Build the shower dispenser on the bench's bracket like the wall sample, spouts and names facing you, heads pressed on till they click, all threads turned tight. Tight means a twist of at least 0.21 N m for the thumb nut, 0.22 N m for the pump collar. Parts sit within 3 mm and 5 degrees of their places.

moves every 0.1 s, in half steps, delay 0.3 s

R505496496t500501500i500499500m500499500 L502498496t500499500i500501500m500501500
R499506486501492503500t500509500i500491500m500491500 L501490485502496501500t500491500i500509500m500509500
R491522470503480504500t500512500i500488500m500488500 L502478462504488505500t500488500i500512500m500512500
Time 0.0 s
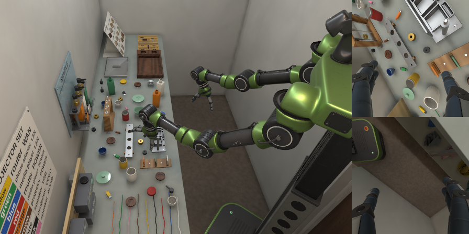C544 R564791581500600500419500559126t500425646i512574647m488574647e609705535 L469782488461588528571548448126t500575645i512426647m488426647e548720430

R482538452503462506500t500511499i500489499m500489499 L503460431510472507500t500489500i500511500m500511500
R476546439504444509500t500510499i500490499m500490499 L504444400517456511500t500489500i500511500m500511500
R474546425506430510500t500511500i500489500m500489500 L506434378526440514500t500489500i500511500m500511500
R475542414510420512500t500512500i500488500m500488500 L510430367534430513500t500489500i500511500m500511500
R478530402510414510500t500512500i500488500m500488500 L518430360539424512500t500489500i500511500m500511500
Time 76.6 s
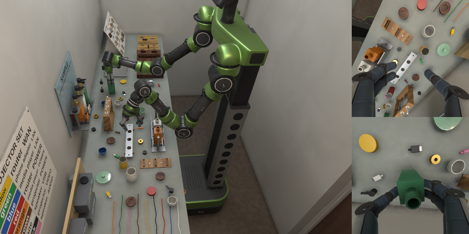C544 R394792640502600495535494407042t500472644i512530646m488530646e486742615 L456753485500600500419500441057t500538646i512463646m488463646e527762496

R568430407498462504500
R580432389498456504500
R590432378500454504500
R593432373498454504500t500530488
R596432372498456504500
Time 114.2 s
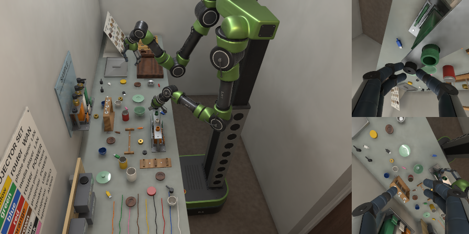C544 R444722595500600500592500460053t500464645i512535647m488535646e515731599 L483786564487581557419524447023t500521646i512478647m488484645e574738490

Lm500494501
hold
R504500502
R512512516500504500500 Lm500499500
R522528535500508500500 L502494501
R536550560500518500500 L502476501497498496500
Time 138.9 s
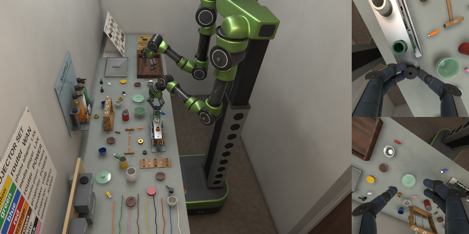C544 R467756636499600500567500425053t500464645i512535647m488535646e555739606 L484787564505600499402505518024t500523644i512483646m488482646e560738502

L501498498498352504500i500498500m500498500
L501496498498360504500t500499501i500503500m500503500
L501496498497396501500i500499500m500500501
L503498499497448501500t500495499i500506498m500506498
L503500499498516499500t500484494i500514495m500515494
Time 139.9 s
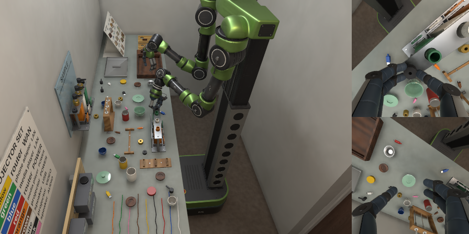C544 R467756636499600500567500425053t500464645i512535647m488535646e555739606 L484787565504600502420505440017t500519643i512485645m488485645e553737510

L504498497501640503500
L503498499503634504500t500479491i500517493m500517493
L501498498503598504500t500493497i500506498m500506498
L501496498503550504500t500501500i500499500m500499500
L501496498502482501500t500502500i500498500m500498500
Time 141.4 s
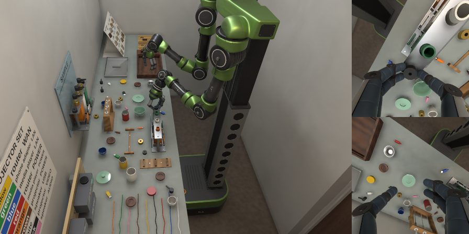C544 R467756636499600500567500425053t500464645i512535647m488535646e555739606 L484787564503600504431505427023t500522644i512482646m488481646e552737511

L503500499500574500500t500472485i500524489m500524489
L503498499501614498500t500477489i500521491m500521491
L502498501500632500500t500481492i500517493m500518493
L502498501500638500500t500479491i500518493m500519492
L503498499501640503500t500476489i500520491m500522491
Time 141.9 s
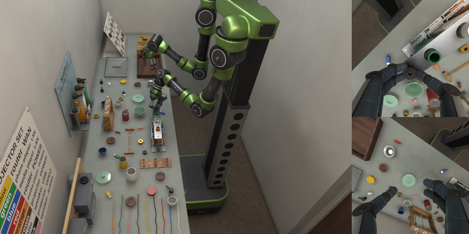C544 R467756636499600500567500425053t500464645i512535647m488535646e555739606 L484787564504600503420505441017t500519643i512485645m488484646e553737510

L503498499501640503500t500473487i500523490m500524490
L503498499503634504500t500479491i500517493m500518493
L502496501503598504500t500493498i500506498m500506498
L503496499503550504500t500501500i500499500m500499500
L503498499502482501500t500502500i500498500m500498500
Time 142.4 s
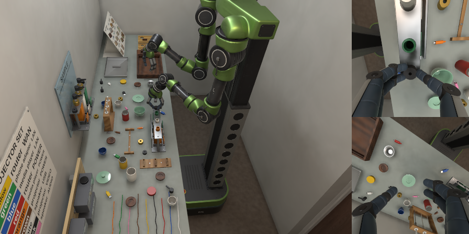C544 R467756636499600500567500425053t500464645i512535647m488535646e555739606 L484787564505600498404506528017t500519643i512486645m488485646e560738502

L501498498500426500500t500502500i500497500m500497500
L501498498500388500500
L500498500499370502500
L501498498499362502500
L501498498498360504500t500499499
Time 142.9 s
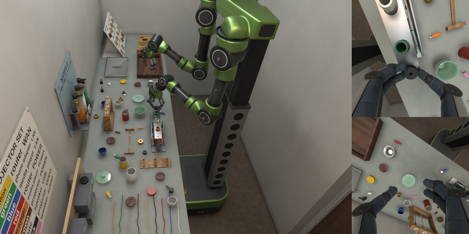C544 R467756636499600500567500425053t500464645i512535647m488535646e555739606 L484787564506600499400506503025t500523644i512482646m488481646e560738502

L501498498498360504500t500499500i500497500m500497500
L501498498498366504500t500500502i500502501m500503501
L501496498499402502500t500499502i500499501m500499500
L501498498499452502500t500495499i500506498m500507498
L501498498498518499500t500498501i500503500m500503500
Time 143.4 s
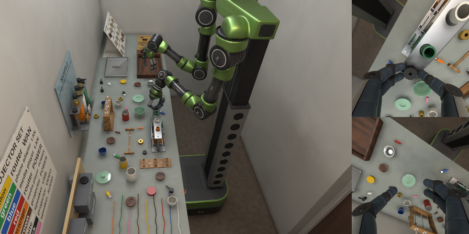C544 R467756636499600500567500425053t500464645i512535647m488535646e555739606 L484787564503600503432505427025t500523644i512481646m488480646e552737511

L503500499498574499500t500499500i500501500m500501500
L503498499500612500500t500487496i500510497m500510497
L503500499500632500500t500475488i500519492m500518492
L503498499500638500500t500473486i500521491m500520491
L503498499502640501500t500474488m500519492
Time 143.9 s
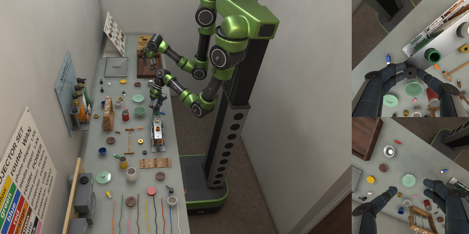C544 R467756636499600500567500425053t500464645i512535647m488535646e555739606 L484787564504600502425504434020t500520645i512483646m488483646e553737510

L503496499502640501500t500476489i500519493m500518493
L503496499503634504500i500518493
L503496499503598504500t500477490m500517493
L503496499503558504500t500478490i500517493
Lm500516494
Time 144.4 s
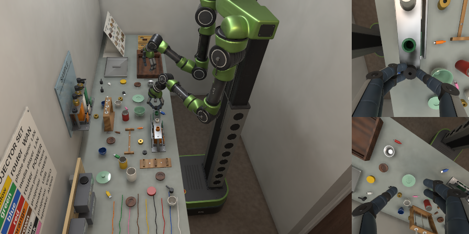C544 R467756636499600500567500425053t500464645i512535647m488535646e555739606 L484787564506600498402506521017t500519644i512485646m488485646e560738502

Lt500479491i500516493
hold
hold
Lt500485494i500512495m500512495
L503496499500492500500t500495499i500504499m500504499
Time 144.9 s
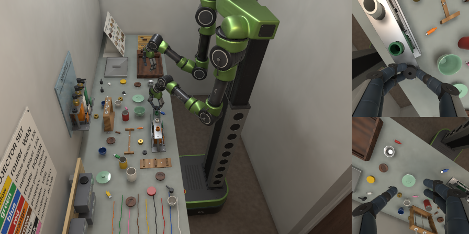C544 R467756636499600500567500425053t500464645i512535647m488535646e555739606 L484787565504600497410505544017t500519644i512485646m488484646e561739500

L503496499500458500500t500501500i500499500m500499500
L501496498500418500500t500502500i500498500m500498500
L501498498502386501500t500502500i500497500m500497500
L501498498501368503500t500502500i500496500m500497500
L501500498499362502500t500502499i500497500
L501498498498360504500
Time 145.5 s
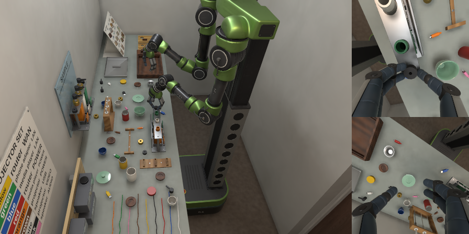C544 R467756636499600500567500425053t500464645i512535647m488535646e555739606 L484787564505600499401505512023t500523645i512483646m488482646e560738502

L501498498499360502500i500497500m500497500
L501496498499366502500t500498501i500504500m500504500
L501496498497402501500i500500501m500501500
L501498498497450501500t500494499i500506498m500506498
L503500499498518499500t500499501i500503500m500503500
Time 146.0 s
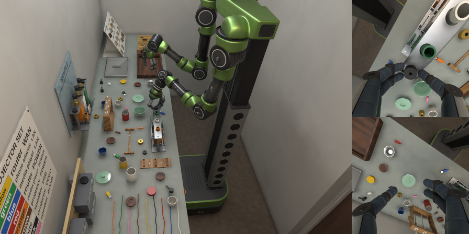C544 R467756636499600500567500425053t500464645i512535647m488535646e555739606 L484787564503600504431505428028t500524644i512479646m488479646e552737511

L503500499498574499500
L503500499500612500500t500489497i500509498m500507498
L503500499500630500500t500476489i500517493m500516494
L504500497500638500500t500472485i500521490m500520491
L503498499502640501500t500476488i500517492m500517493
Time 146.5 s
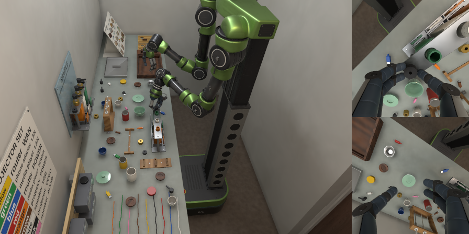C544 R467756636499600500567500425053t500464645i512535647m488535646e555739606 L484787565504600503425505434021t500521645i512483647m488484646e553737510

L503496499501642503500t500476489i500518493m500518493
L503496499503634504500t500482493i500514495m500514495
L503496499503598504500t500494498i500505499m500505499
L501496498503548504500t500501500i500499500m500499500
L501496498501482503500t500502500i500498500m500498500
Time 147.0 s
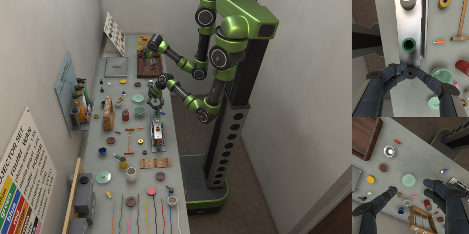C544 R467756636499600500567500425053t500464645i512535647m488535646e555739606 L484787565506600498402506521017t500519644i512485646m488485646e560738502

L499496497502426501500t500502500i500497500m500497500
L501498498502390501500t500502500m500497500
L499498497501370503500
L501498498499364502500
L501498498499360502500i500496500m500497500
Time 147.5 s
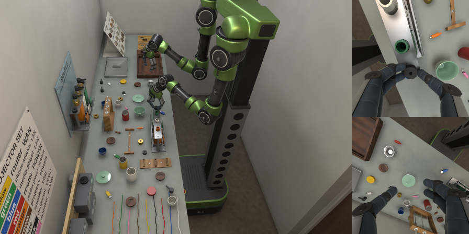C544 R467756636499600500567500425053t500464645i512535647m488535646e555739606 L484787564505600499401505512025t500523645i512482646m488481646e560738502

L501498498499360502500m500496500
L501498498497366501500t500498501i500504500m500504500
L501496498497402501500t500497501i500505500m500504500
L503498499497452501500t500497501
L503498499497518501500t500496500i500501500m500503500
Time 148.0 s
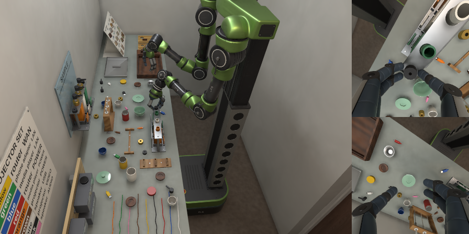C544 R467756636499600500567500425053t500464645i512535647m488535646e555739606 L484787564503600504431505427028t500523645i512479646m488479646e552737511

L503500499500574500500t500496499i500504499
L503500499500612500500t500488495i500510496m500508497
L503500499500630500500t500481492i500515494m500513495
L503498499500638500500t500481492m500513495
L503498499502640501500t500480491i500515494m500514494
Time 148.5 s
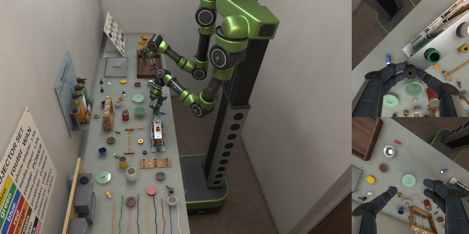C544 R467756636499600500567500425053t500464645i512535647m488535646e555739606 L484787564504600503425505434020t500520645i512483646m488483646e553737510

L503498499502640501500t500479490i500516494m500515494
L503498499503634504500t500484494i500512496m500511496
L503496499503598504500t500495499i500504499m500504499
L503496499503550504500t500501500i500499500m500499500
L503496499501482503500t500502500i500498500m500498500
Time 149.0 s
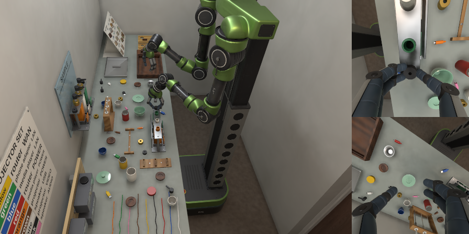C544 R467756636499600500567500425053t500464645i512535647m488535646e555739606 L484787564506600498402506520018t500519644i512485646m488484646e560738502

L501498498502426501500t500503500i500497500m500496500
L500498500500388500500i500496500
L498498499500370500500
L498498499499364502500
L501498498498360504500i500498500m500498500
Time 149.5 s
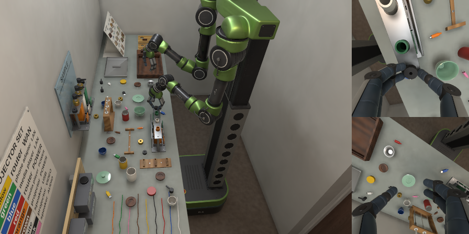C544 R467756636499600500567500425053t500464645i512535647m488535646e555739606 L484787564505600499400505503027t500524645i512481646m488480646e560738502

L501498498498360504500i500497500m500497500
L502496496498366504500t500497500i500503500m500503500
L501498498499402502500t500501500
L503498499497452501500
L502498501498518499500t500501500i500501500m500500501
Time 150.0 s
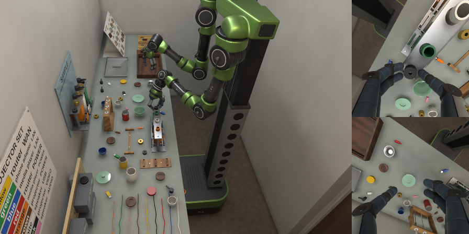C544 R467756636499600500567500425053t500464645i512535647m488535646e555739606 L484787564503600504431505427028t500523645i512478646m488478646e552737511

L503500499498574499500t500491498i500505499m500504499
L503500499500612500500t500479493i500513495m500513495
L504500497500630500500t500471486i500522491m500522491
L503498499502638501500t500471485i500522490m500521491
L503496499502640501500m500521491
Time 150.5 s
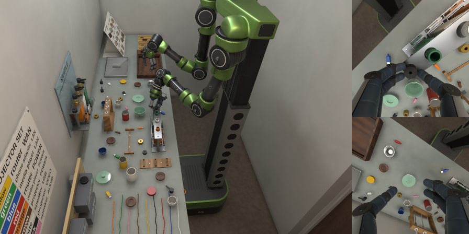C544 R467756636499600500567500425053t500464645i512535647m488535646e555739606 L484787564504600502425504434019t500520644i512484646m488484646e553737511

L503496499502642501500t500473486
L503496499501634503500t500473487m500520491
L503496499503598504500i500520491
L504496497503558504500
Lt500474488m500519492
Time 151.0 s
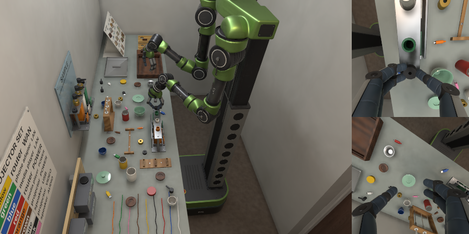C544 R467756636499600500567500425053t500464645i512535647m488535646e555739606 L484787565506600498402506521017t500519644i512485645m488485645e560738502

hold
hold
Li500520492
Lt500480491i500515494m500514494
Lt500493498i500505499m500505499
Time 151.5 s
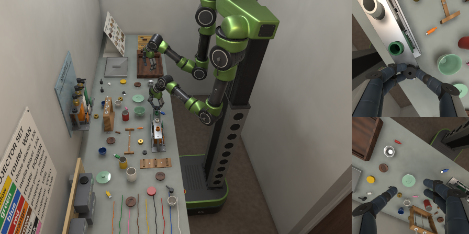C544 R467756636499600500567500425053t500464645i512535647m488535646e555739606 L484787565504600497411505545017t500519644i512484646m488485645e561739500

L501496498500492500500t500501500i500499500m500499500
L501496498500458500500t500502500i500498500m500498500
L501496498500420500500t500503500i500497500m500497500
L501498498502388501500
L501498498501372503500
L501498498499366502500
L500496500499364502500i500497500m500497500
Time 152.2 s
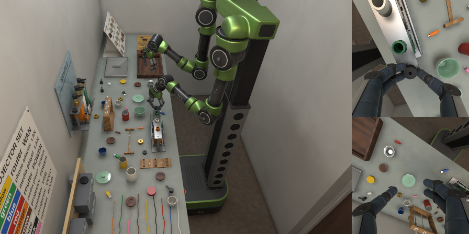C544 R467756636499600500567500425053t500464645i512535647m488535646e555739606 L484787564505600498402505521024t500523644i512482646m488481646e560738502

L501498498499364502500
L501498498499372502500t500498501i500503500m500503500
L501498498497406501500
L501498498497454501500t500497501m500504501
L503498499497516501500t500496500i500503500m500503500
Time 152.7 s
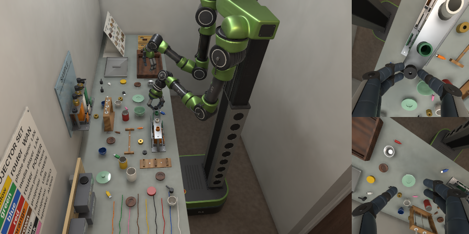C544 R467756636499600500567500425053t500464645i512535647m488535646e555739606 L484787564504600504423505436027t500523644i512479646m488479646e553737510

L503500499500570500500t500499500i500499500m500499500
L503500499500606500500t500489496i500509497m500508497
L503500499500622500500t500478490i500517493m500516493
L503498499500628500500t500474487i500520492m500519492
R503498499 L503498499502630501500t500476489i500517493
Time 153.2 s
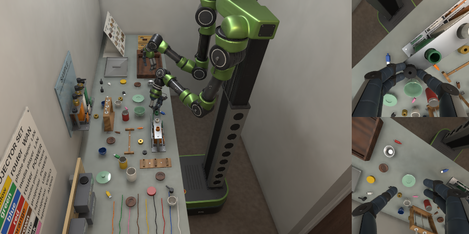C544 R467756636499600500567500425053t500464645i512535647m488535646e555739606 L484787564503600503429504430022t500521646i512482646m488482646e553737510

L504498500502632501500
L504496500501626503500t500482493i500513495m500514495
L503496499503592504500t500494498i500504499m500505499
L503496499503546504500t500501500i500499500m500499500
L503496499502482501500t500502500i500498500m500498500
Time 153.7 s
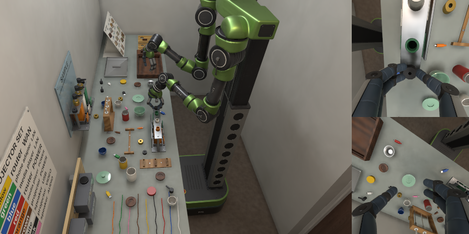C544 R467756636499600500567500425053t500464645i512535647m488535646e555739606 L484787564506600499401506509018t500519644i512485645m488484646e560738502

L501498498502430501500t500502500i500497500m500497500
L501498498500396500500t500502500i500497500m500497500
L499498497499378502500
L501498498499372502500
L500498500499370502500
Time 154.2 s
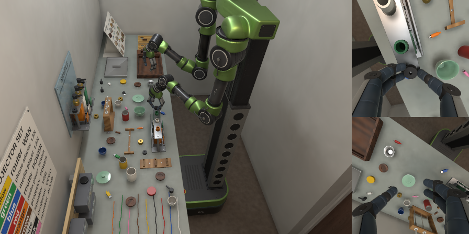C544 R467756636499600500567500425053t500464645i512535647m488535646e555739606 L484787564505600499402505517024t500523645i512482646m488481646e560738502

L501498498499370502500i500497500m500497500
L501498498499376502500t500497501i500503501m500503501
L501498498499408502500
L501498498497454501500t500496500
L503498499497518501500t500499500i500501500m500501500
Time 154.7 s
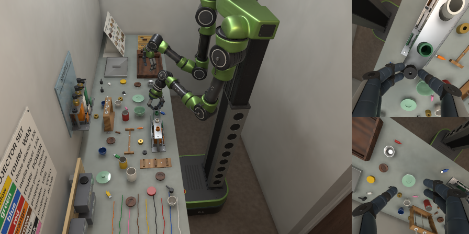C544 R467756636499600500567500425053t500464645i512535647m488535646e555739606 L484787564504600503423505436028t500524645i512479646m488479646e552737511

L503500499498570499500t500491496i500507497m500507497
L503500499500606500500t500483493i500513495m500513495
L503498499500622500500t500480491i500516494m500515494
L503498499502628501500t500480491i500515494m500515494
L503498499502630501500t500480491i500515494m500515494
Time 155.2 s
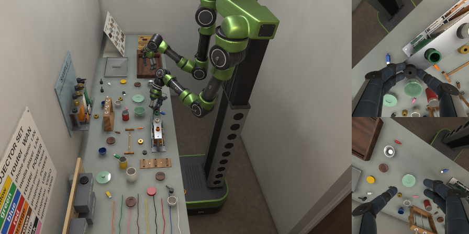C544 R467756636499600500567500425053t500464645i512535647m488535646e555739606 L484787564504600502429504430020t500520645i512483646m488483646e553737510

L503496499502632501500
L504496500501626503500t500485494i500511496m500511496
L503496499503592504500t500495499i500504499m500504499
L503496499503546504500t500501500i500499500m500499500
L501496498504486502500t500502500i500498500m500498500
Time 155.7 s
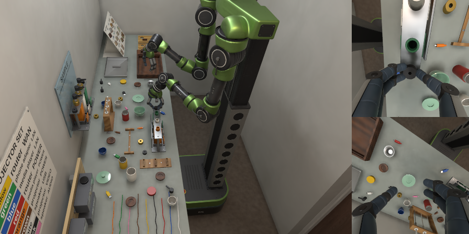C544 R467756636499600500567500425053t500464645i512535647m488535646e555739606 L484787564506600498401506509018t500519644i512484646m488484646e560738502

L501496498502436501500t500502500i500497500m500497500
L501498498500400500500t500502500i500497500m500497500
L501498498499384502500m500497500
L501498498499376502500
L499498497499374502500
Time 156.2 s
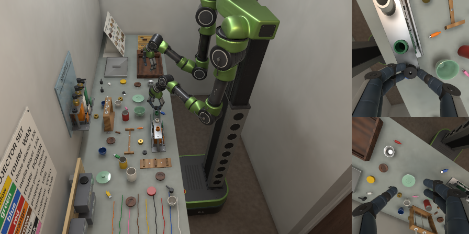C544 R467756636499600500567500425053t500464645i512535647m488535646e555739606 L484787564505600499401505510025t500523645i512481646m488481646e560738502

L501498498499374502500i500497500m500497500
L501498498499380502500t500497500i500504500m500503500
L501498498499414502500m500504500
L503498499t500497500
L503498499t500496500m500503500
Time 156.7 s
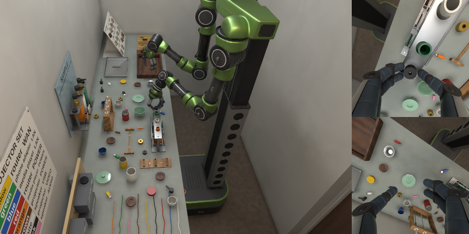C544 R467756636499600500567500425053t500464645i512535647m488535646e555739606 L484787564504600503421505439028t500523645i512479646m488478646e553737510

L503498499498504499500t500490496i500508497m500508497
L503498499500546500500t500479490i500517493m500517493
L502500501500592500500t500473486i500522490m500522490
L502498501500630500500t500475488i500520491m500520492
L504498500500650500500i500521491
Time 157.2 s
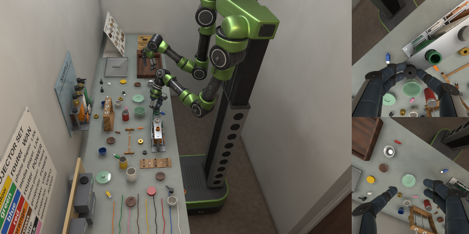C544 R467756636499600500567500425053t500464645i512535647m488535646e555739606 L484787564503600503440504420020t500520645i512484646m488482646e551737512

L504498500502658501500
L504498500501652503500
L503496499502614505500
Li500519492
L503496499503530504500
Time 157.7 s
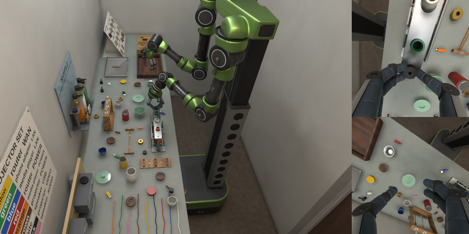C544 R467756636499600500567500425053t500464645i512535647m488535646e555739606 L484787564506600499400506496017t500519644i512485646m488484645e559738503

hold
Lm500518493
Lt500476489
hold
Li500519492
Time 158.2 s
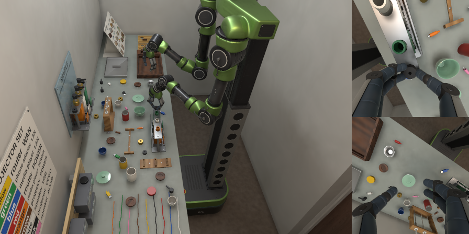C544 R467756636499600500567500425053t500464645i512535647m488535646e555739606 L484787565504600498406504534017t500519644i512485646m488484646e561739501

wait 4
L503494499500500500500t500488496i500510497m500509497
L503494499500492500500t500501500i500501500m500501500
L503496499500452500500t500501500i500499500m500499500
L503496499500406500500t500502500i500498500m500497500
L501498498500370500500t500502499i500497499m500497499
L501498498499350502500
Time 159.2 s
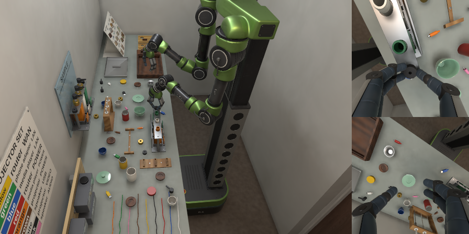C544 R467756636499600500567500425053t500464645i512535647m488535646e555739606 L484787565505600499403505522022t500522644i512483646m488482646e561739501

L499498497498342504500i500498500
L501496498498348504500t500503502i500503501m500502501
L501496498496388503500t500503502i500503501
Lm500503501
Lt500497499i500502499m500501499
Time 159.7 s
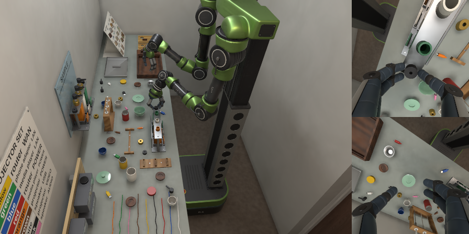C544 R467756636499600500567500425053t500464645i512535647m488535646e555739606 L484787565504600503422505438027t500524644i512481646m488480646e553737509

L501498498500502500500t500486496i500509497m500508497
L501500498500546500500t500475490i500518492m500517493
L503500499500592500500t500471486i500524489m500523490
L503500499500630500500t500478490i500519491m500517493
L504498497500650500500t500480492m500515494
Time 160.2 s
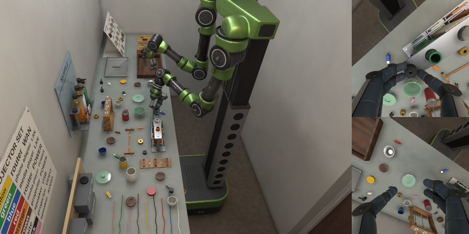C544 R467756636499600500567500425053t500464645i512535647m488535646e555739606 L484787564503600503437504423019t500520644i512485646m488485645e551737512

L504498497500658500500t500478490i500521490m500516493
L504498497501654503500t500475488i500523489m500518492
L502498496503614504500m500517492
hold
Li500525488m500515493
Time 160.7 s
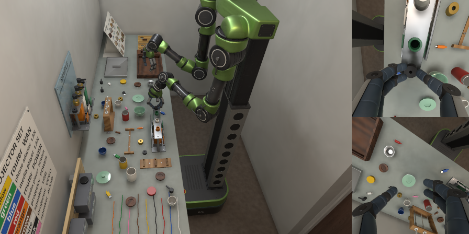C544 R467756636499600500567500425053t500464645i512535647m488535646e555739606 L484787565506600498401506515017t500520643i512484646m488487645e559738503

L499498493501512503500
Lt500477489m500512494
hold
Lt500482493i500521492m500509496
Lt500494498i500507498m500503499
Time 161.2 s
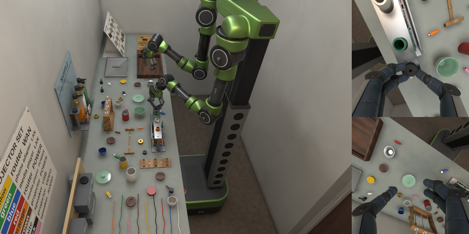C544 R467756636499600500567500425053t500464645i512535647m488535646e555739606 L484787566504600498406504533016t500519643i512483646m488490644e561739501

L500498491500494500500t500501500i500499500m500499500
L500498491500462500500t500502500i500498500m500498500
L500498491500426500500t500503500i500498500m500498500
L499498493500396500500
L499500493500380500500m500500499
L500498496499374502500
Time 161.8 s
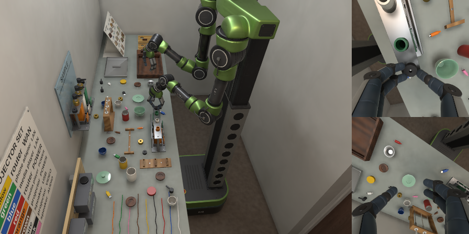C544 R467756636499600500567500425053t500464645i512535647m488535646e555739606 L484787565504600499401504512023t500522643i512480647m488485645e560738501

L500498496499378502500t500500502i500505500m500497501
L501498498499412502500t500497502i500502499m500497501
Lt500492499i500509497m500507499
Lt500479491i500519492m500519493
L503498499498498499500t500472485i500525489m500526489
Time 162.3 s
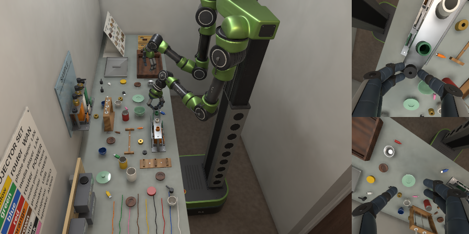C544 R467756636499600500567500425053t500464645i512535647m488535646e555739606 L484787564504600503417505444024t500523645i512482647m488481646e554737508

L503498499498518499500t500476488i500521491m500522491
L503498499500538500500t500475487i500522490m500523490
L504498500500548500500
L503498499500552500500t500479490i500519492m500519492
L503498499499550502500t500476488i500521491m500521491
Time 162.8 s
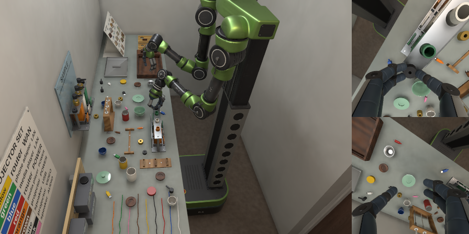C544 R467756636499600500567500425053t500464645i512535647m488535646e555739606 L484787564504600502418504444017t500519643i512485645m488484646e554737509

L503498499499552502500m500519492
L504498497500570500500t500476489
L504498497500588500500t500477489
L503498495500576500500m500515493
L504498493t500478490m500512494
